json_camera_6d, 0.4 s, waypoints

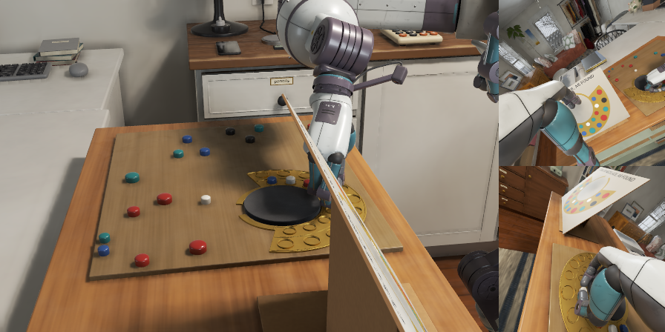R 131 56 964, 3 90 43, -38 40 -83, 2, tips 24 41 134, 27 70 136, 9 56 79. L 287 -87 539, 2 90 43, 99 -8 11, 119, tips 21 14 152, 30 -130 154, 6 -130 154. Base. Camera 479, -2 -90 -43
{"right": {"position": [0.131, 0.056, 0.964], "rotation": [0.923, 0.140, -0.359, -0.385, 0.403, -0.831], "gripper": 0.002, "thumb": [0.024, 0.041, 0.134], "index": [0.027, 0.070, 0.136], "middle": [0.009, 0.056, 0.079]}, "left": {"position": [0.287, -0.087, 0.539], "rotation": [-0.134, -0.419, 0.898, 0.991, -0.079, 0.111], "gripper": 0.119, "thumb": [0.021, 0.014, 0.152], "index": [0.030, -0.130, 0.154], "middle": [0.006, -0.130, 0.154]}, "base": [0.000, 0.000, 0.000]}

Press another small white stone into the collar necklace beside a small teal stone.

{"right": {"position": [0.112, 0.035, 0.949], "rotation": [0.926, 0.137, -0.352, -0.377, 0.403, -0.834], "gripper": 0.006, "thumb": [0.024, 0.037, 0.134], "index": [0.027, 0.075, 0.136], "middle": [0.009, 0.055, 0.081]}, "left": {"position": [0.287, -0.087, 0.539], "rotation": [-0.134, -0.419, 0.898, 0.991, -0.079, 0.111], "gripper": 0.119, "thumb": [0.021, 0.014, 0.152], "index": [0.030, -0.130, 0.154], "middle": [0.006, -0.130, 0.154]}, "base": [0.000, 0.000, -0.001]}
